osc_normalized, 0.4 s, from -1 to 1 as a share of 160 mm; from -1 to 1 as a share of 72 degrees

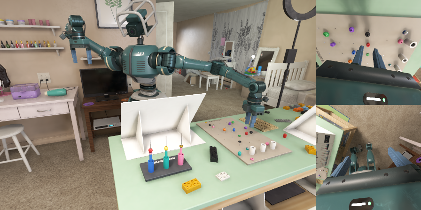R 377 -177 404, 0 0 -100, 0 -100 0, 110. L 90 737 79, 0 -1 -100, 81 58 0, 28. Base. Camera 1072 675 504, -83 -43 -35, -46 89 -1

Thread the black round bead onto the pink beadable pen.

[0.000, 0.000, 0.000, 0.000, 0.000, 0.000, -1.00, -0.145, 0.095, -0.118, -0.002, 0.005, 0.071, 0.49, 0.000, 0.000, 0.000]
